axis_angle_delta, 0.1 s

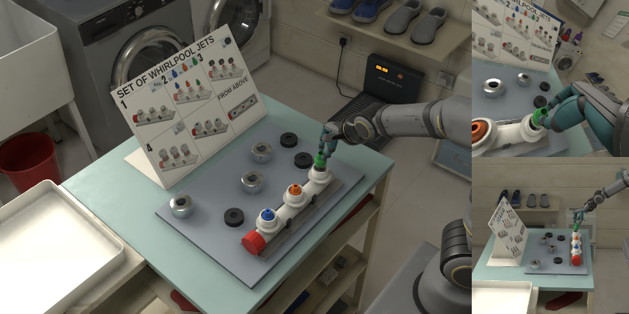R 460 -106 992, 19 23 -95, 77 -64 0, 5, tips 13 24 104, 13 48 106, 5 37 55. Base. Camera -15 642 1849, 51 -49 -70, -73 -68 -6

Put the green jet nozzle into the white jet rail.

position: 0.0 -0.1 -0.8; rotation: 0.96 -0.28 0.02 0.4; gripper: 0.0; thumb: 0.1 0.7 -0.2; index: 0.1 -0.7 -0.2; middle: 0.0 0.0 0.0
